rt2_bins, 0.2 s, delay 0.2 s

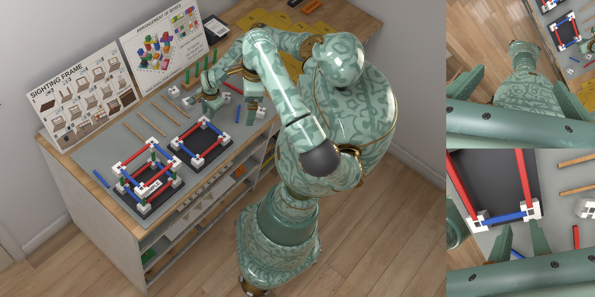R 390 -265 131, 0 0 -100, 70 -72 0, 28. L 326 123 674, 0 0 -100, 0 -100 0, 110. Base. Camera 508 889 1612, -10 -55 -83, -100 5 9

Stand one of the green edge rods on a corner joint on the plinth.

0 133 92 135 128 128 127 184 128 128 128 128 128 128 0 128 128 128
